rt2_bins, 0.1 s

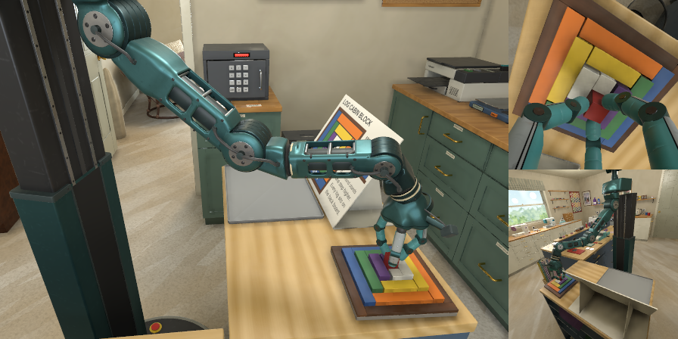R 672 -25 78, -2 -1 -100, -97 -23 2, 21, tips 0 -15 152, 18 10 153, -18 10 153. Base. Camera 476 -660 589, -16 87 -46, 98 18 0

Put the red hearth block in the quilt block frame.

0 128 128 125 128 128 128 245 128 128 128 128 128 128 128 128 128 128 128 128
